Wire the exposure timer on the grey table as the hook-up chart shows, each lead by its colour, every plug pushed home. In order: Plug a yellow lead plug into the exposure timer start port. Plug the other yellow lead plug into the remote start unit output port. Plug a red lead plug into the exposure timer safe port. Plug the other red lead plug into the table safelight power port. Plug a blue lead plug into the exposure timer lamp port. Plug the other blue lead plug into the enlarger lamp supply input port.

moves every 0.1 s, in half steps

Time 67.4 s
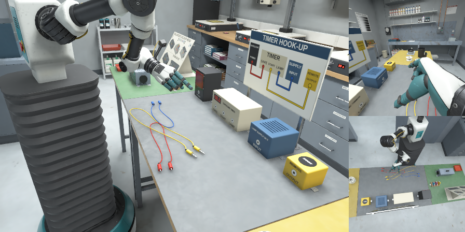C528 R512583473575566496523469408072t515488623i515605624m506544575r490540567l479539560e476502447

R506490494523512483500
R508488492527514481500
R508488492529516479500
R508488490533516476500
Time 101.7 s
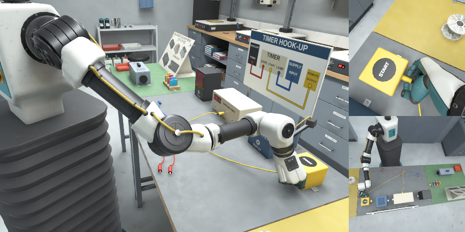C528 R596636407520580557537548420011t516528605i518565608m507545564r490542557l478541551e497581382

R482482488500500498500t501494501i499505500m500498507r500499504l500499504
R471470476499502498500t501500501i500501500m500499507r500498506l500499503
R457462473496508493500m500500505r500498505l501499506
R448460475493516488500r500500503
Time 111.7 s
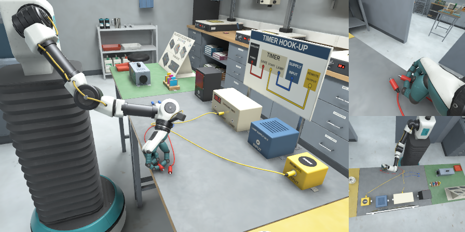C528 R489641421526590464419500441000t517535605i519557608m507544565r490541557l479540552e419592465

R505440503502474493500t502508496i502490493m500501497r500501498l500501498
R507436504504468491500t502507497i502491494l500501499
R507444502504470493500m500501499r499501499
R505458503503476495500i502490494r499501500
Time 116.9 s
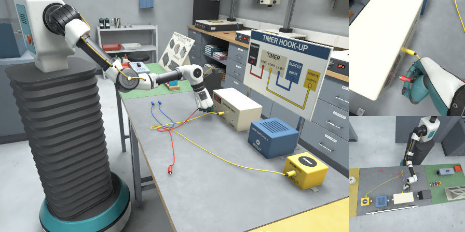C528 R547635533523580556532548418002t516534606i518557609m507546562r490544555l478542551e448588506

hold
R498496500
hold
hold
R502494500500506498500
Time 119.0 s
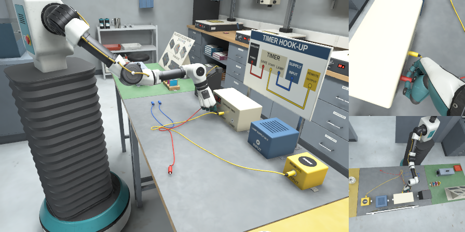C528 R551635534530580553524548415001t514535605i518557608m507545563r490544555l478542551e452584514

R503496505500492498500t502506498i501493497
R500496502500490498500t500499500i500501500
R498498502t500496501i500503500
R496500499500494500500t500495501i500504499
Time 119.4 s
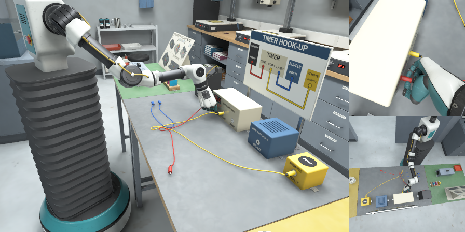C528 R552635534528579554528547417005t514533606i518560609m507545563r490544555l478542551e451585512

R492498497t501491500i499510499m500499505r500498504l501498503
R483484490t503492500i499508499m500499506r501496505l501497504
R472472482498502498500t503497500i499504500m500500507r500499504l500499503
R457464476497506495500t502501500m500500506r500500502l500500502
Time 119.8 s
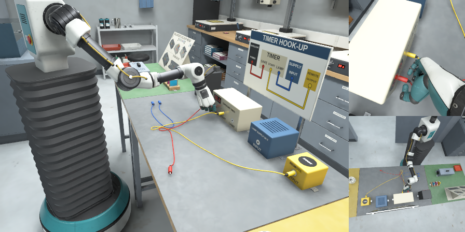C528 R548632532528579554529547416016t516525606i517568608m507544570r490541560l478540555e449587507

R447462474493510491500t501502500m500500505r500500502l501500502
R438462479488516486500r500500502l501500502
R434466484484522482500r500500502
R431468490483524479500r500500502l500500502
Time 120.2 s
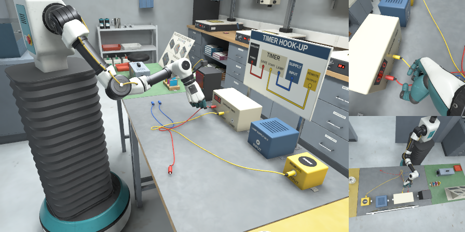C528 R537626527542580543522537410014t517527606i517567608m507544574r490541562l479540557e440593496

R429472490483524479500r500500502
R429478490483524479500m499500501r500500502l500500502
R435482491482522481500r500500502
R448486495486518486500
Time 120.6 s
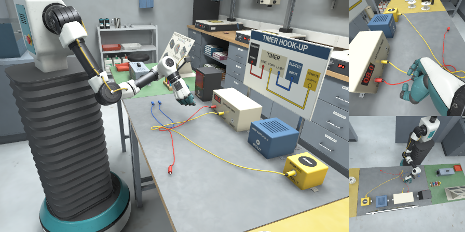C528 R524621524558577526512523403014t517527606i517567608m506544574r490541565l478540559e429600496

R464490497489512490500r500499501l501499501
R480494499495506495500r500499501
hold
hold
hold
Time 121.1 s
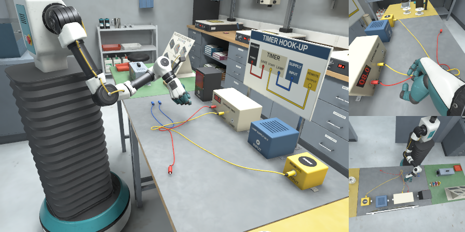C528 R521621524561576521509520402014t517527606i517567608m506544574r490540566l479539560e425602497

hold
hold
R500498502
hold
R500498502
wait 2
B500499497
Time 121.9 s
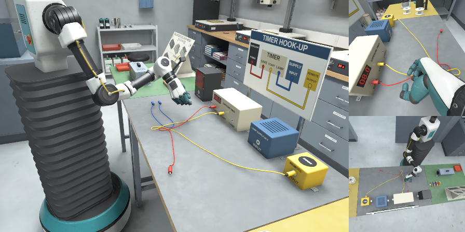C528 R521621524561576521509520402014t517527606i517567608m506544574r490540566l479539560e425602498

B499495486
B498490471
B497485456
B496481444
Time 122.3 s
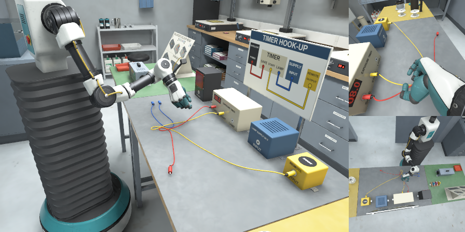C528 R522621509563576516501520402014t517527606i517567608m506544574r490540566l479539560e423602489

B495477434
B494475427
B494475425
B494475426
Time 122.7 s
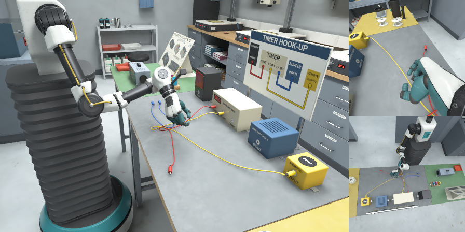C528 R516621467565576504482520404014t517527606i517567608m506544574r490540566l479539560e416602468

B494476430
B495479438
B496482448
B497487463
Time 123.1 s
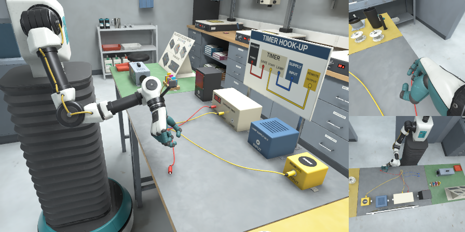C528 R504621431564576492465520409014t517527606i517567608m506544574r490540566l479539560e405602451

B498492477
hold
hold
hold
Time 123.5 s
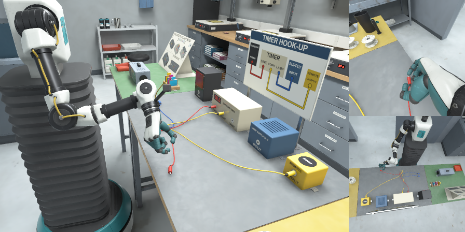C528 R500621424564576489461520410014t517527606i517567608m506544574r490540566l479539560e402602448

hold
hold
hold
hold
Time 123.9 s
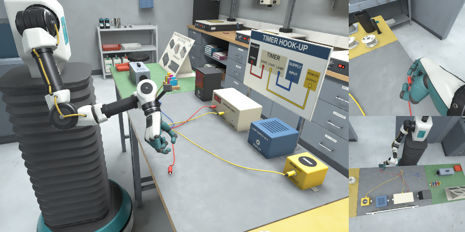C528 R500621424564576489461520410014t517527606i517567608m506544574r490540566l479539560e403602447

hold
R495508508498510501500t500497501i500502500
R492520512495522504500
R489532517494530507500t500498500
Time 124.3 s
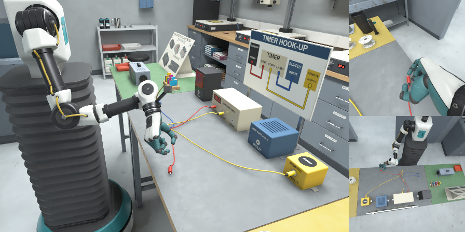C528 R499623425562577484455518413017t517525607i517569608m506544574r490540566l479539560e404603451

R487536518494536507500
R489540517494536507500
R492538514494534507500
R495530508494528507500
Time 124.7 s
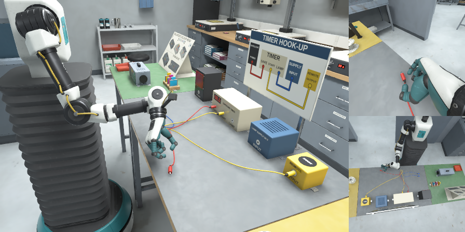C528 R497631427553578467435512425017t517524606i517569608m506544574r490540566l479539560e410604462

R498518505495520504500
hold
R498500501
hold
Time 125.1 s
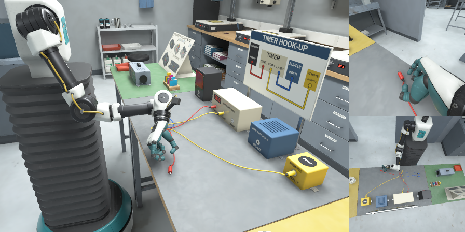C528 R497634427548578461428510431017t517524606i517569608m506544574r490540566l479539560e413603465

hold
hold
hold
R496494501
hold
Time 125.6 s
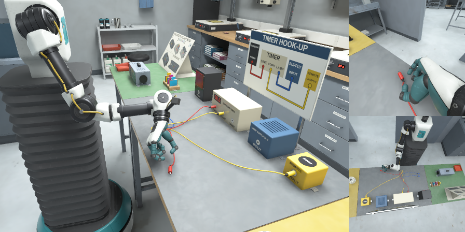C528 R497634427548579461429510431017t517524606i517569608m506544574r490540566l479539560e413603465

hold
R498498501
hold
hold
R502500493505508507500
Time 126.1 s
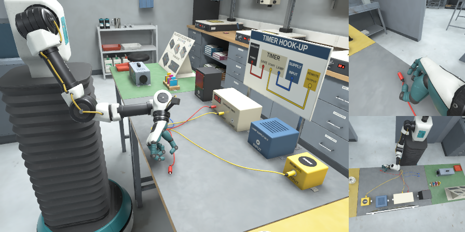C528 R496634427548579461429510431017t517524606i517569608m506544574r490540566l479539560e413603465

R504506483507518514500
R508510476510524520500
R506514476510524522500
R506514476510522520500
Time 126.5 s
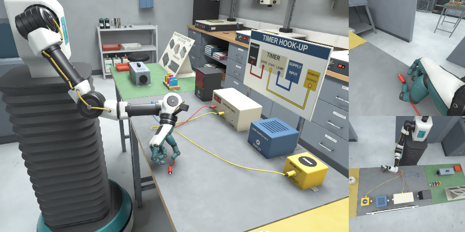C528 R497637423533586460419504442017t517524606i517569608m506544574r490540566l479539560e423598464

R505516479508520516500
R503518484506514511500
R501520491t500505500i500495500
R499516496
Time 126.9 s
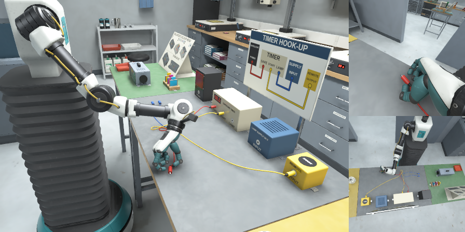C528 R498641419522590461413500450016t517525606i517568608m506544574r490540566l479539560e432591465

R498512501i500495500
R498506501i501494500
hold
R498500501t501502500i501495500
